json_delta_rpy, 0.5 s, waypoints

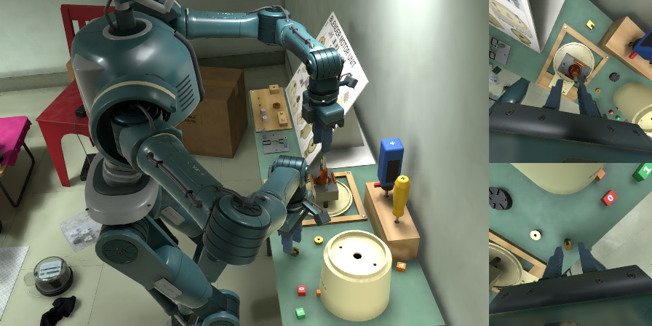R 329 -243 843, 0 0 -100, -61 -79 0, 30. L 429 -60 974, 0 0 -100, 30 -95 0, 29. Base. Camera 217 -1039 1734, 2 78 -63, 99 -8 -7

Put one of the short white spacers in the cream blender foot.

{"right": {"position": {"x": 0.1, "y": 0.1, "z": 0.4}}, "left": {"position": {"x": -35.9, "y": 118.1, "z": -33.7}, "rotation": {"roll": 0.1, "pitch": -0.2, "yaw": 34.4}}, "base": {"forward": 0.0, "left": -0.1, "turn_left": 0.0}}
